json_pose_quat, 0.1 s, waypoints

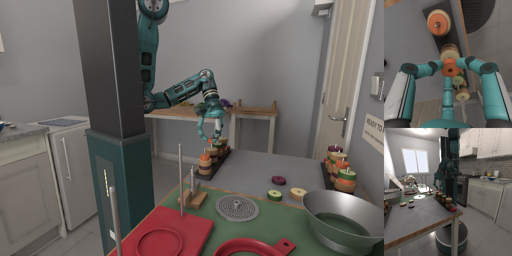R 189 -185 986, 0 0 -100, 54 84 0, 28, tips 0 -18 150, 22 13 151, -21 12 152. Base. Camera -469 -625 1231, 75 62 -25, 64 -77 -2
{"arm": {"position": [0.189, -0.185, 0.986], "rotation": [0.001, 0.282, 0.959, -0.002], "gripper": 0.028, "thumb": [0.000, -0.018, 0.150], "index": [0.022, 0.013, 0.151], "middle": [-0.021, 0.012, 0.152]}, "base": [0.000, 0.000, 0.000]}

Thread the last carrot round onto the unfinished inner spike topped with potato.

{"arm": {"position": [0.189, -0.185, 0.983], "rotation": [-0.002, 0.277, 0.961, 0.001], "gripper": 0.013, "thumb": [0.000, -0.011, 0.147], "index": [0.006, 0.006, 0.144], "middle": [-0.005, 0.005, 0.144]}, "base": [0.000, 0.000, 0.001]}
